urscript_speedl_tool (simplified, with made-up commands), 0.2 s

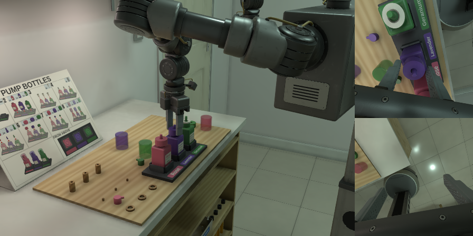R 308 296 1595, 0 100 0, 64 0 77, 110. L -8 470 1127, 0 100 0, 53 0 -85, 49. Base. Camera 595, 0 36 93, 100 0 0

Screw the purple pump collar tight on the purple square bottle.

right: speedl(in_tool([0.000, 0.000, 0.000, 0.00, 0.00, 0.00]), a=5)
right: rq_move(0)
left: speedl(in_tool([-0.005, -0.001, 0.000, 0.00, -0.01, -2.07]), a=5)
left: rq_move(142)
set_base([0.000, 0.000, 0.00])
